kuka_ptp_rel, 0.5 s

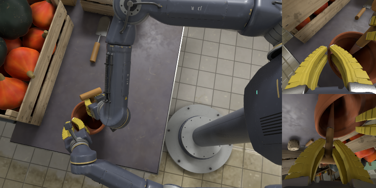R joints 91 12 -122 95 -156 99 -49, 666 -110 899, 50 -39 -77, 83 47 31, 21. L joints 42 7 -33 69 -145 71 -56, 758 -24 855, 39 -66 -64, -86 -51 0, 5. Camera 464 106 1808, -1 -26 -97, -100 2 0

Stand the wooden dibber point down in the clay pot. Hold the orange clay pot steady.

R: PTP_REL {A1 -0.41, A2 -0.16, A3 -0.14, A4 -0.43, A5 -0.15, A6 -0.22, A7 0.17}
R: GRIP(45.2)
L: GRIP(3.4)
